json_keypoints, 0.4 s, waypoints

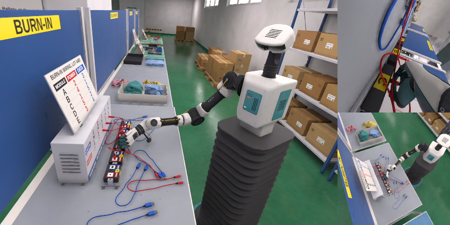R 626 -424 901, 82 -46 -35, 49 87 1, 0, tips 17 36 105, 19 56 108, 7 45 62, -10 43 56, -22 42 51. Base. Camera 945 538 1619, -51 -73 -44, -84 54 8
{"arm": {"points": [528.1, -368.8, 943.3, 621.0, -432.5, 901.0, 630.9, -415.1, 901.2], "thumb": [17.0, 36.0, 105.1], "index": [18.6, 56.1, 107.6], "middle": [6.7, 45.1, 62.3], "ring": [-10.2, 43.2, 55.7], "little": [-22.0, 42.5, 50.5]}, "base": [0.0, 0.0, 0.000]}

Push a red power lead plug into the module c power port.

{"arm": {"points": [529.1, -369.0, 947.9, 621.7, -432.7, 904.7, 631.6, -415.2, 904.8], "thumb": [21.0, 52.0, 97.1], "index": [22.2, 40.4, 97.4], "middle": [6.7, 45.2, 62.2], "ring": [-10.8, 42.8, 55.2], "little": [-21.6, 42.4, 50.5]}, "base": [0.1, 0.1, 0.000]}
